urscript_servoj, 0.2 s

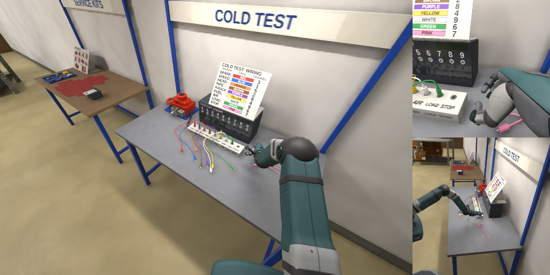R joints -7 60 90 -26 51, 765 120 104, 40 52 -76, 85 -52 9, 13, tips 17 27 106, 17 67 108, 6 43 74. Torso joints 747. Base. Head 15 43. Camera 20 195 864, 71 19 -68, 27 -96 0
servoj([-0.1185, 1.0451, 1.5660, -0.4618, 0.8855])
rq_move(220)
set_thumb([0.017, 0.027, 0.106])
set_index([0.017, 0.067, 0.108])
set_middle([0.006, 0.043, 0.074])
set_torso([0.747])
set_base([0.000, 0.000, 0.0000])
set_head([0.2688, 0.7496])

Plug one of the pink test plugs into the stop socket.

servoj([-0.0786, 0.9853, 1.6113, -0.3068, 0.6768])
set_thumb([0.018, 0.027, 0.106])
set_base([0.000, 0.000, 0.0004])
